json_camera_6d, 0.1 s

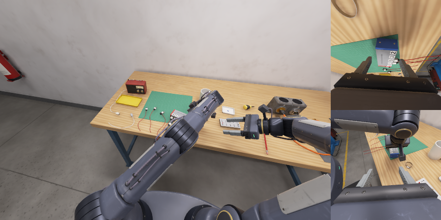R 304 77 586, -73 7 68, 51 -61 61, 74. L 135 29 776, -49 38 78, -51 60 -61, 81. Camera 635, 0 -71 -70
{"right": {"position": [0.304, 0.077, 0.586], "rotation": [-0.459, -0.790, -0.407, 0.506, -0.609, 0.610], "gripper": 0.074}, "left": {"position": [0.135, 0.029, 0.776], "rotation": [0.704, 0.703, 0.103, -0.511, 0.602, -0.613], "gripper": 0.081}}

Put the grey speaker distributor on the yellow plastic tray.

{"right": {"position": [0.304, 0.078, 0.586], "rotation": [-0.459, -0.790, -0.407, 0.506, -0.609, 0.610], "gripper": 0.074}, "left": {"position": [0.127, 0.034, 0.787], "rotation": [0.706, 0.700, 0.108, -0.507, 0.606, -0.612], "gripper": 0.081}}
